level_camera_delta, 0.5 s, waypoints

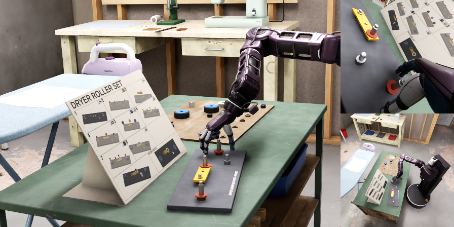R 121 576 1636, 0 100 0, -97 0 -23, 72, tips 13 -3 105, 20 81 105, 5 81 105, -9 34 55, -18 33 50. Base. Camera 609, -1 27 96, 100 5 0

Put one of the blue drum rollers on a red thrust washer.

R493448526500507500500t500500500i500500500m500500500r500500499l500500499 B500500500
